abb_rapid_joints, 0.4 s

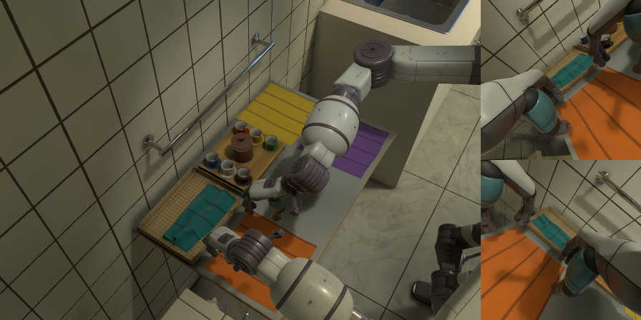R joints 107 1 -95 85 -137 83 -88, 735 265 84, 0 0 -100, 100 -4 0, 58, tips 21 18 153, 30 96 155, 6 97 154. L joints 60 55 -26 91 67 -65 -10, 782 443 83, 1 0 -100, -91 41 -1, 53, tips 22 -22 153, 30 -94 155, 6 -97 154. Torso joints 444. Base. Camera 507 987 1278, 24 -58 -78, -94 -35 -2
T_ROB_R: MoveAbsJ [106.9,1.1,-95.4,84.8,-136.8,83.0,-88.2], vmax, fine, tool0;
T_ROB_R: g_MoveTo 57.7;
T_ROB_R: Set_thumb [21.5,18.4,153.4];
T_ROB_R: Set_index [29.8,95.9,154.5];
T_ROB_R: Set_middle [6.0,97.0,154.4];
T_ROB_L: MoveAbsJ [60.4,55.3,-25.6,91.1,67.0,-65.3,-9.6], vmax, fine, tool0;
T_ROB_L: g_MoveTo 53.1;
T_ROB_L: Set_thumb [21.6,-22.2,153.5];
T_ROB_L: Set_index [29.6,-94.4,154.5];
T_ROB_L: Set_middle [5.9,-96.9,154.3];
Set_torso [443.8];
Set_base [0.0,0.0,0.0];

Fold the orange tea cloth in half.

T_ROB_R: MoveAbsJ [105.1,0.1,-97.3,88.4,-138.5,85.3,-83.7], vmax, fine, tool0;
T_ROB_R: g_MoveTo 49.9;
T_ROB_R: Set_thumb [21.5,22.4,153.4];
T_ROB_R: Set_index [29.8,92.0,154.6];
T_ROB_R: Set_middle [5.9,93.4,154.4];
T_ROB_L: MoveAbsJ [52.3,59.9,-22.9,95.9,69.1,-61.3,-8.8], vmax, fine, tool0;
T_ROB_L: g_MoveTo 50.3;
T_ROB_L: Set_thumb [21.6,-23.7,153.5];
T_ROB_L: Set_index [29.6,-93.2,154.5];
T_ROB_L: Set_middle [5.5,-94.1,154.3];
